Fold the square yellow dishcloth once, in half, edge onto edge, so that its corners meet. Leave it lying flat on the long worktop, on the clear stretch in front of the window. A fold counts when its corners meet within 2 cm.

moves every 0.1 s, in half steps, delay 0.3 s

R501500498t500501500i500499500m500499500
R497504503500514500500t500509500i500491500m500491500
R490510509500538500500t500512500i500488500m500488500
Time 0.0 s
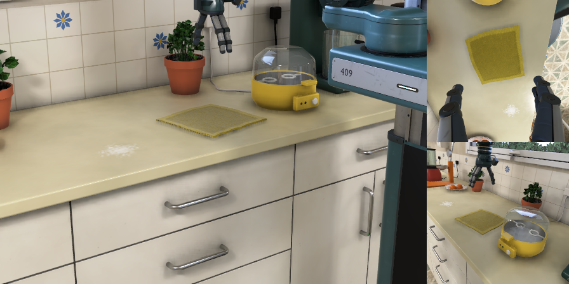C519 R499583679500600500558500418106t500437622i510562623m490562623e541499650

R482518515500560500500t500511500i500489500m500489500
R478524520500576500500t500508499i500490499m500490499
R477528522502584501500t500507499i500490499m500490499
R478528520502586501500t500506500i500489500m500489500
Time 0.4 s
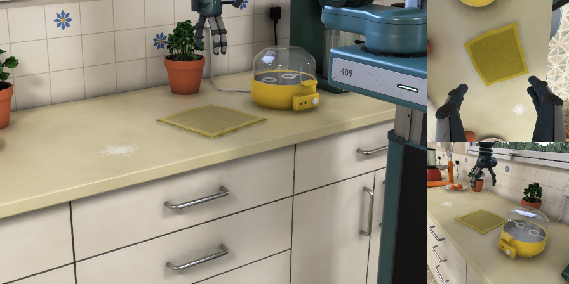C519 R498584681500600500542500409092t500446623i510552624m490552624e540500651

R479530518500586500500t500506500i500488500m500488500
R481532518500586500500t500507500i500488500m500488500
R481532518502586501500t500508500i500488500m500488500
R481532518502586501500t500508500i500488500m500488500
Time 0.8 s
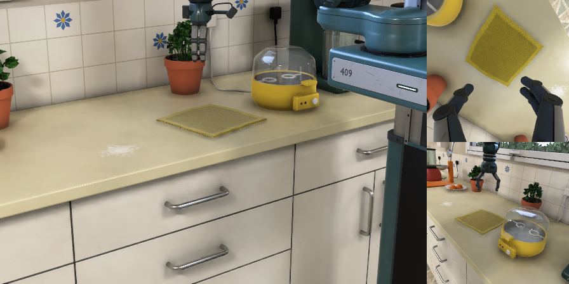C519 R493590685500600500489500401074t500454622i510542623m490542623e534505654

R483534517500586500500t500508500i500490500m500490500
R484536515500586500500t500508500i500495500m500495500
R484536514502586501500t500511500i500496500m500496500
R484538514502586501500t500506500i500499500m500499500
